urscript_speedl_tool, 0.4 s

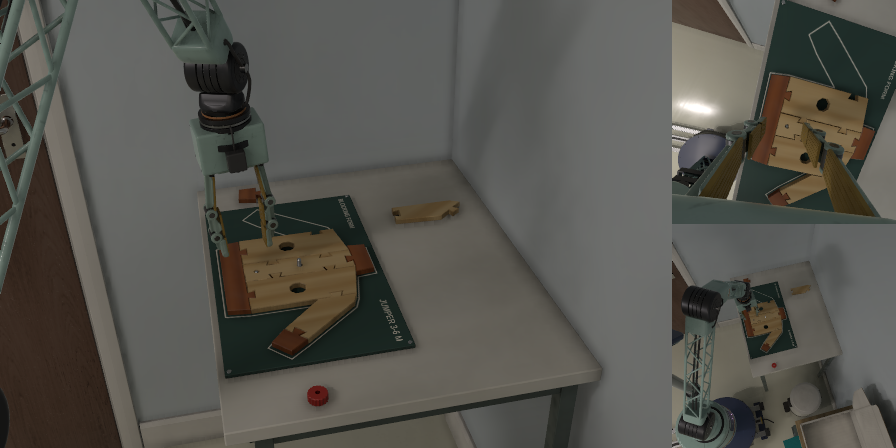R -199 809 1258, 4 100 1, 95 -4 31, 70. Base. Camera 903, -2 53 85, 100 3 0

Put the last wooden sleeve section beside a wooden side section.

speedl(in_tool([0.056, 0.259, -0.011, -0.32, -0.13, -0.93]), a=5)
rq_move(153)
set_base([0.000, 0.000, 0.000])
